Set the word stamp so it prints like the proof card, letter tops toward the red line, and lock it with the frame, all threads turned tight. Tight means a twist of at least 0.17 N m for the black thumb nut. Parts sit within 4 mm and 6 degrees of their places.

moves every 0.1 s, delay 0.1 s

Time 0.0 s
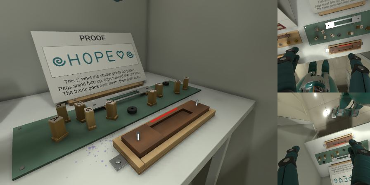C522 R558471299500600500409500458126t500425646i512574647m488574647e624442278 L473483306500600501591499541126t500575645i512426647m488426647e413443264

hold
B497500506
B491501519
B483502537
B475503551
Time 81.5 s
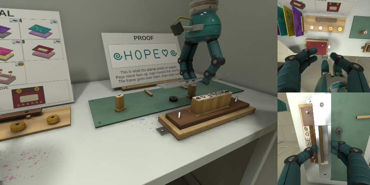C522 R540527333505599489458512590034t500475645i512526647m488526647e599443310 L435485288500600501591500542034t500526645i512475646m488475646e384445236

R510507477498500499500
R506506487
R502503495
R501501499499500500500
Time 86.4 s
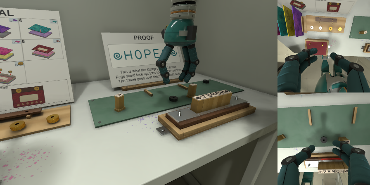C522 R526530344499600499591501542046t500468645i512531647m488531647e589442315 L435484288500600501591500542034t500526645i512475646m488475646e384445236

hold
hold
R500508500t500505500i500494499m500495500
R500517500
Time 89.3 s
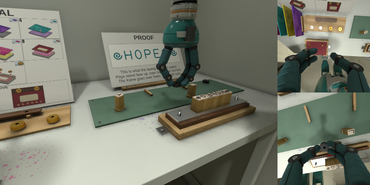C522 R525528337499600500598501519016t500483645i512516646m488517646e590441315 L435484288500600501591500542034t500526645i512475646m488475646e384445236

R492501450499539500500e499494498
R493509456499535500500e495495501
R495514469499523500500
R497515484500510500500
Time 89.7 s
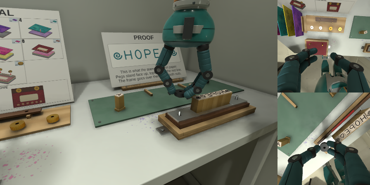C522 R522529316499600500595500467016t500483645i512516646m488516646e590437313 L435484288500600501591500542034t500526645i512475646m488475646e384445236

R499510494
hold
R500501500
hold
hold
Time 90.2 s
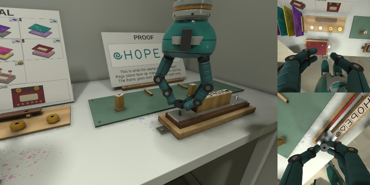C522 R522533314499600500593500463016t500483645i512516646m488516646e588438315 L435484288500600501591500542034t500526645i512475646m488475646e384445236

R500502500499500500500
R501505500
R501506500499500500500
R501505500
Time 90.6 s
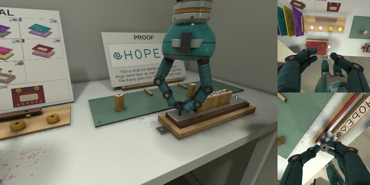C522 R522534314499600499593500463016t500483645i512516646m488516646e588439315 L435484288500600501591500542034t500526645i512475646m488475646e384445236

R500505500
R500505500
R500503500
R500501500
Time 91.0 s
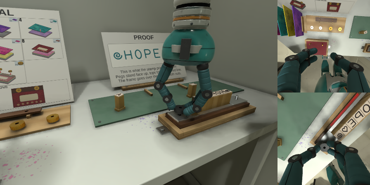C522 R522536314499600498593500463016t500483645i512516646m488516646e587440316 L435484288500600501591500542034t500526645i512475646m488475646e384445236

hold
hold
R500501500500501500500
R500501500500502499500
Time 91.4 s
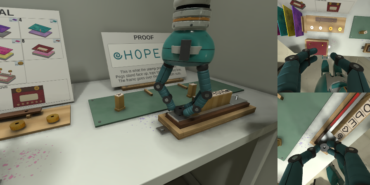C522 R522536314499600498593500463017t500483645i512516646m488516646e587440316 L435484288500600501591500542034t500526645i512475646m488475646e384445236

R500501500500505499500
R500502500500511500500
R500501501500529500500
R500500501500548500500e500499500
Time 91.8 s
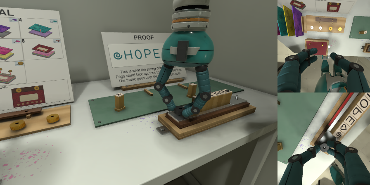C522 R522536314500600498587499450016t500483645i512516646m488516646e587440316 L435484288500600501591500542034t500526645i512475646m488475646e384445236

R501501501500557500500
R501501501500554500500e500497499
R501501500500534500500
R500500500500513500500
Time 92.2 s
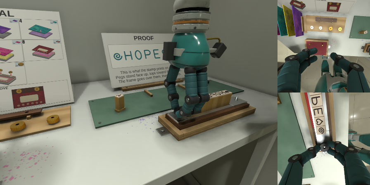C522 R522537314499600498528498404016t500483645i512515646m488516646e587440316 L435485288500600501591500542034t500526645i512475646m488475646e384445236

hold
hold
R500500500t500506498i500496499m500496499 L509504502500492500500t500497500i500503500m500503500
Rt500502500i500499500m500499500 L520509505500481500500t500496499
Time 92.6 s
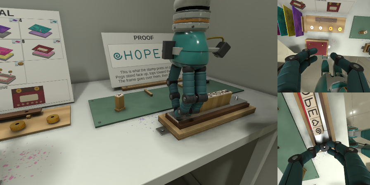C522 R522537314499600498523498403016t500483645i512515646m488516646e587440316 L435484288500600501590500543034t500526645i512475646m488475646e384445236

R500499500t500499500i500501500m500501500 L533515509500469500500t500497500
R500497500t500498500i500502500m500502500 L544519512500460500500t500495499i500503499m500503499e523497529
R501489501t500497500i500504500m500503500 L550522513500454500500t500501500i500499500m500499500e529495532
R503479505500498500500t500496500i500504500m500504500 L552523513500451500500t500501501i500500501m500500501
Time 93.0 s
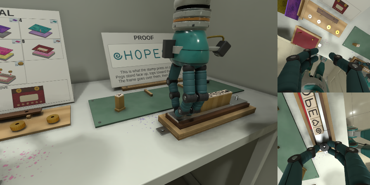C522 R522536314499600498523498403020t500481645i512517646m488518646e587440315 L451491292500600500558500581026t500521645i512479646m488479646e391445245

R512473518500491500500t500494500i500507500m500506500 L552523513500451500500t500502501i500499501m500499501
R522474533500482500500t500495500 L552523513500451500500
R530484544500475500500t500496500m500504500 L553523513500450500500
R533494549500470500500 L552522513501451500500
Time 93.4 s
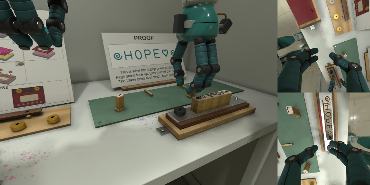C522 R529525324499600499541499409031t500475645i512524646m488523646e595438311 L474502298500600499489501599028t500523646i512478647m488478647e406445259

R534499551500468499500 L551523513501451500500
R534500551501468499500e507505497 L550522513501452500500
R534500551501468500500e503504499 L545520511501457500500e543502514
R534499550501468500500e500505502 L537516509501464500500
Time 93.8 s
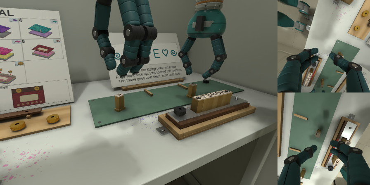C522 R543525347500600498577499437034t500474645i512525646m488525646e601441308 L496512304500600500426500567028t500523646i512478647m488478647e427446270

R534500550501467500500e495506506 L527511507500474500500
R533501551501467500500 L518508505500483499500
R533500551501468500500 L508504503501491499500
R533500549501469500500
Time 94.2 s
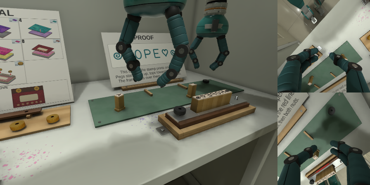C522 R558524369499600499598501480034t500474645i512525646m488525646e599444310 L506516306500600499407500537028t500523646i512478647m488478647e440447273

R530505543501472500500
R524509536501476500500
R515512523501483499500 L500500500
R508513512501490499500
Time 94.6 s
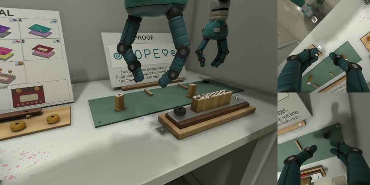C522 R569527387499600499598501518034t500474645i512525646m488525646e591451317 L506516307500600500407500536028t500523646i512478647m488478647e440447273

R503508505
R501503502
hold
hold
R500509500
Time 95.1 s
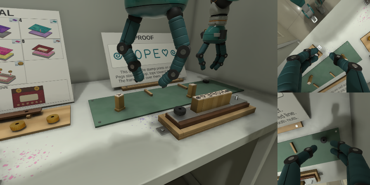C522 R571530389499600500597501523034t500474645i512525646m488525646e589454319 L507516306500600500407500537028t500523646i512478647m488478647e440447273

R499518500
R499525500
R499526501
R500522500
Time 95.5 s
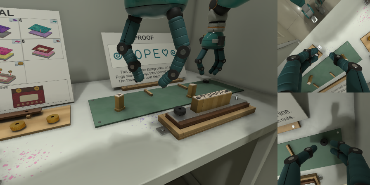C522 R570537389499600500597501523034t500474645i512525646m488525646e588457319 L507516306500600500407500537028t500523646i512478647m488478647e440447273

R500514500501500500500
R500507500
hold
hold
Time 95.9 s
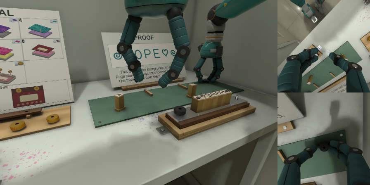C522 R570544389500600500597500523034t500474645i512525646m488525646e587461320 L507516306500600500407500537028t500523646i512478647m488478647e440447273

hold
Rt500508500i500492500m500492500
Rt500501500i500499500m500499500
Rt500505499i500496499m500497499
Rt500505500i500495500m500495500
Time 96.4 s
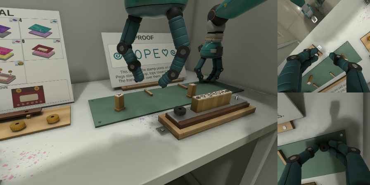C522 R570544389500600500597500523027t500477645i512521646m488522646e587461320 L507516306500600500407500537028t500523646i512478647m488478647e440447273

Rt500504500i500496500m500496500
Rt500504501i500496501
Rt500504500i500496500m500496500
Rt500501500i500499500m500499500
Rt500504498i500498499m500497499
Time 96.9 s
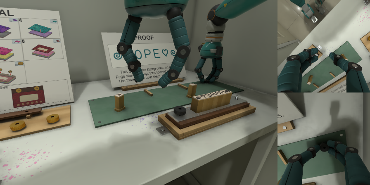C522 R570544389500600500597500523019t500482646i512517647m488518646e587461320 L507516306500600500407500537028t500523646i512478647m488478647e440447273

Rt500507497i500495498m500495498
R500494500t500508497m500494498 L501501500
R500484500t500508497i500494498m500493498e501489498 L503501501
R499473494500494500500e508481494 L505502502
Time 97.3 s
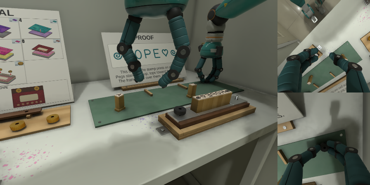C522 R570543389500600500597500523016t500483645i512516646m488518646e588460320 L507516306500600500407500537028t500523646i512478647m488478647e440448273

R499467482500483500500e520474487 L507503503
R499470470500470500500e531477480 L509505505
R498482461499459500500e534484476 L512507505
R497493457499453500500e532488475 L513508506
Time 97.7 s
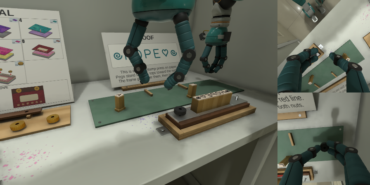C522 R570530382500600501588500547016t500484645i512516646m488517646e596451314 L510518308500600500407500537028t500523646i512478647m488478647e444449274

R496499455499450500500e529492476 L515509507
R496500455499450500500 L515508507
R496500455499450500500 L514507507
R496501455499451500500 L512506506
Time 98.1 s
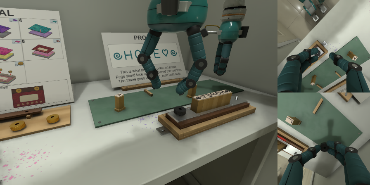C522 R569528362499600501534500594016t500484645i512516646m488517646e609447303 L516521311500600500407500537028t500523646i512478647m488478647e451452275

R496501455499451500500 L510505505
R496503458499454500500 L508505504
R497505464499459500500 L507504503
R498508473499471500500 L506503502
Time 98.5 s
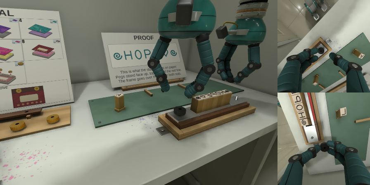C522 R567529343499600501463499593016t500484645i512516646m488517646e618447294 L520524313500600500407500537028t500523646i512478647m488478647e457455275

R499512482499486500500 L504502502
R499510490 L502502502
R499505496 L501501501
hold
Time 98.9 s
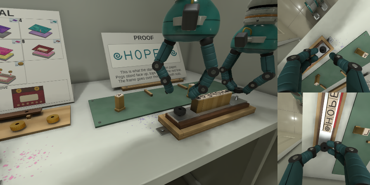C522 R566533334499600500439500579016t500484645i512516646m488517646e621447291 L522525314500600500407500537028t500523646i512478647m488478647e459456275

hold
hold
R501502500 L501507501
R502504500501500501500 L502514502500501500500
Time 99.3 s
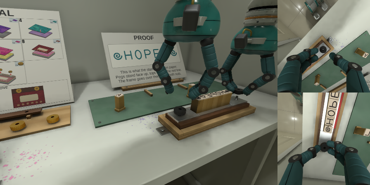C522 R566533334499600500439500579016t500484645i512516646m488517646e621447291 L522525314500600500407500537028t500523646i512478647m488478647e459456275

R502505500 L502519501
R501504500 L501520500501502500500
R499504500 L500518500
R499505500 L500513500
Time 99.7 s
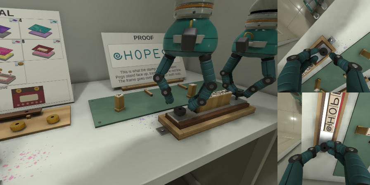C522 R567535334499600500439499579016t500484645i512516646m488517646e621447290 L523532314500600500408500538028t500523646i512478647m488478647e460460276

R500504500
L500501500
L500500500
hold
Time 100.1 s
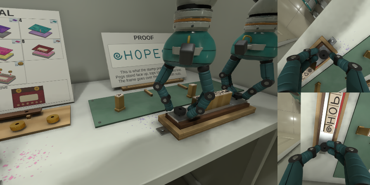C522 R567536334498600500439499579016t500484645i512515646m488517646e621447291 L523536314500600501408500539028t500523646i512478647m488478647e460462276

Rt500507498m500492498 Lt500495500i500505500m500505500
R500501500501501499500 L500500500500501500500
R500503500502502499500 L500500501499502500500t500495500i500505500m500505500
R500503500501505499500 L500500501499503500500t500497499i500503499m500503499
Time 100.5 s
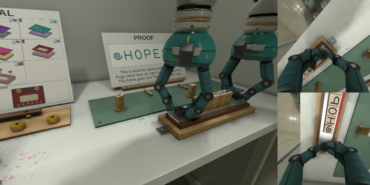C522 R567537334499600502440498580016t500483645i512515646m488517646e621447291 L523536314500600500408500540021t500520646i512482647m488482647e460462276

R500502500500509499500 L500501500500504500500t500494498i500504499m500504499
R500502500500512500500 L500501500500510500500t500493497i500505498m500505498
R500501500500518500500 L500500500500519500500
R499501500500534500500 L501500500500535500500i500505498
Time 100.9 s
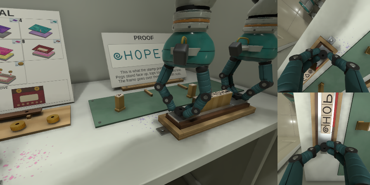C522 R567537334500600502453498588015t500483645i512515646m488516646e621448291 L523536315500600500414500550017t500517645i512483646m488484646e461462276

R499501500500550500500 L501500500500550500500t500493498i500506499m500505499
R499501500500558500500 L501500500500557500500t500495499i500504499m500503499
R499501500500559500500 L500500500500559500500
R499501500500559500500 L500500500500559500500t500494498m500503499
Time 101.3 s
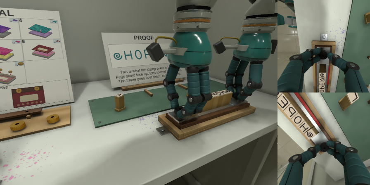C522 R566537334502600501524499597015t500483645i512515646m488516646e620448292 L523536315500600500470500595016t500518645i512484646m488484646e461464276

R499501500500559501500 L500500500500559500500t500493498i500505499m500504499
R499501500500559501500e497497501 L500500499500558500500i500504499
R499501501500559500500 L500500499501559500500t500494498
R499501501500559500500 L500500499500559500500t500495498i500503499m500503499
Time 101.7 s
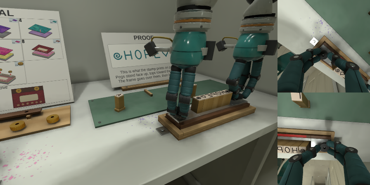C522 R566537334501600499590499544015t500484645i512515646m488516646e619447293 L523536315500600500554500584016t500518645i512484646m488485646e460465276

R500501501500559500500 L500500500500559500500i500502499m500502499
R500501501500559500500 L500500500500558500500t500496499m500501500
R500501501500559500500 L500500500500558500500
R501501501500558500500 L499500500500558500500
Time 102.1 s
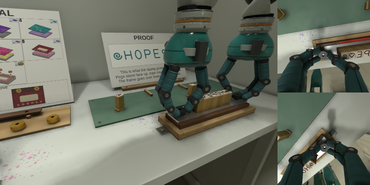C522 R566537335500600498591499458015t500484645i512515646m488516646e619447294 L523536315500600500599500512017t500518645i512484646m488484646e460467276

R501501501500559500500 L499500500500559500500m500502499
R501501501500559501500 L499500500500559500500
R501501500500558501500 L500500500500559500500
R501501500500559500500 L500500500500559500500t500497499i500502500m500501500
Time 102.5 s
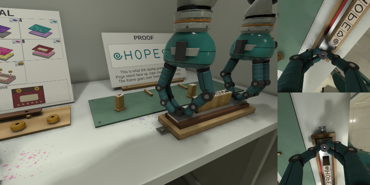C522 R566537335498600498526499403015t500484645i512515646m488516646e620448293 L523536314501600500572500431016t500518646i512484646m488484646e459468276

R501501500500555500500i500496499m500493497 L500500500500554500500
R501501500500534500500 L500500500500534500500
R501501500500512500500 Li500502499
L500500501500502500500
